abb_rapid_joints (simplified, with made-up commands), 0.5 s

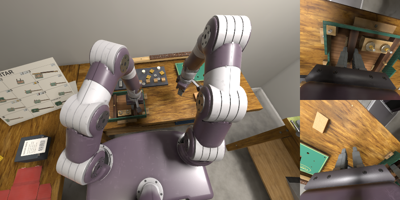R joints 11 27 20 111 -1 22 -56, 398 -254 109, 0 0 -100, -71 70 0, 20. L joints -29 43 16 108 -15 16 42, 374 36 34, -1 8 -100, 0 100 8, 19. Torso joints 794. Base. Camera 7 -10 782, 47 -6 -88, -14 -99 0
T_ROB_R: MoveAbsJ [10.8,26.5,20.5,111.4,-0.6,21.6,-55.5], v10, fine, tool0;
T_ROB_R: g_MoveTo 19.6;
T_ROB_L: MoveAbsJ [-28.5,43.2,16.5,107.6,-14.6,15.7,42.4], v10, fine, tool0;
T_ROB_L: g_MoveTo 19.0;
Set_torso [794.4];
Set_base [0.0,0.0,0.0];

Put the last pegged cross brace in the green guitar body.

T_ROB_L: MoveAbsJ [-27.9,44.2,16.3,107.9,-10.4,13.8,37.8], v20, fine, tool0;
T_ROB_L: g_MoveTo 0.0;
